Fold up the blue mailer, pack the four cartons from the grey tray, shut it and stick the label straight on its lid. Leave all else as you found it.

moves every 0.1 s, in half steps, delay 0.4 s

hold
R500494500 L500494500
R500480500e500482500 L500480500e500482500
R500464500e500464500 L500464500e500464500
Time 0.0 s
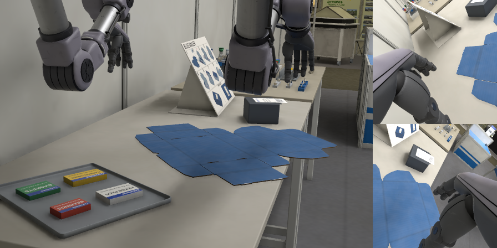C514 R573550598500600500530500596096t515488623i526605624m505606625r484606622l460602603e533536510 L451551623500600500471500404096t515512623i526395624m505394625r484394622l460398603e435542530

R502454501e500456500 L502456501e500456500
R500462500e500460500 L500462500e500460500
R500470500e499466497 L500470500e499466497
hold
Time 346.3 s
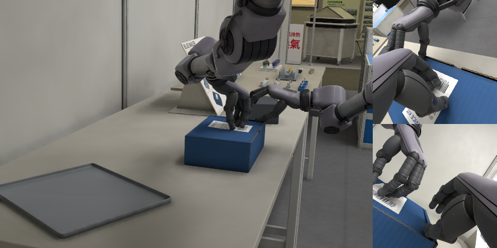C514 R552581611429567521435426519028t515526624i522569626m505569626r487570622l467570609e628530535 L536584587501600499426500433022t521471624i522434625m505434625r487433622l468432609e530519497

Rt498480500 Lt493504500
R505510496 Lt496500499
Rt498483500 Lt497499499
R506514494t498484500 L492504502500498500500t498497499
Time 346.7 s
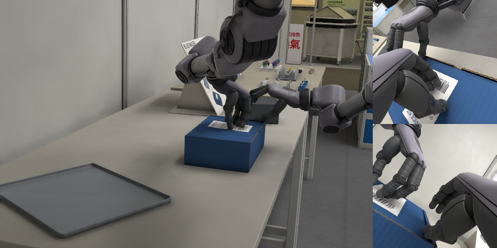C514 R551579611429567521436426518032t515522625i522569626m505569626r487570622l467570609e628530535 L536583587500600499426499432027t515476625i522434625m505434625r487433622l468432609e531519497

R512524493498502496500t498485500 L475508510502490501500t499497499
R513528492499502494500t498485500 L459510516504484501500t499497499
Rt498484501 L456510512503482499500t498497500
L457508508502482501500
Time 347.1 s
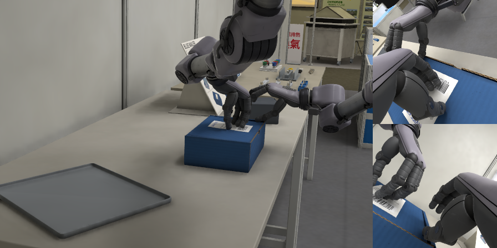C514 R551579611428567521436426518033t515521625i522569626m505569626r487570622l467570609e628530535 L536584587501600499426500432028t513477625i522434625m505434625r487433622l468432609e530519497

R505518492 L457508508501482503500m500499501
L462508506499484502500
Rt499478502 L478508500t498504501
Lt499504501
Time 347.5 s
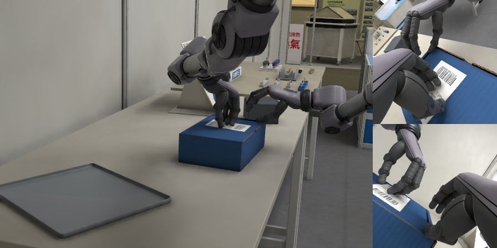C514 R553581611430568521435427519027t515527623i522569626m505569626r487570622l467570609e628530535 L528584590501600500435501424023t515471624i522434625m505434625r487433622l468432609e527517499

Rt499477502 Lt501502501
Lt502503501
R511504490t499472502i500504500m500504500r500503500l499504500 L494496487500498500500t502505500i500498499m500497500r500498500l500498500
R529476488t499469501i500505500m500505500r500505500l499505500 L486466470500494500500t502510500i501494500m500492501r500495500l499495500
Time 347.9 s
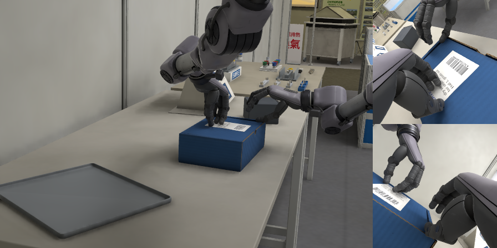C514 R553581611430568521435427519026t515528623i522569626m505569626r487570622l467570609e628530535 L522583592500600500442501419022t513471624i522434625m505434625r487433622l468432609e523515499

R552454486498500499500t498471500 L479438452500492500500t501510500i501492500m500492500r499493500l499493500
R572450485 L470438433498488499500t500506500
R585448487t499493499 L458442418498484499500t500502500
R589450484t500514501 L455450411498484499500
R578456487t501520501 L461456422498486499500
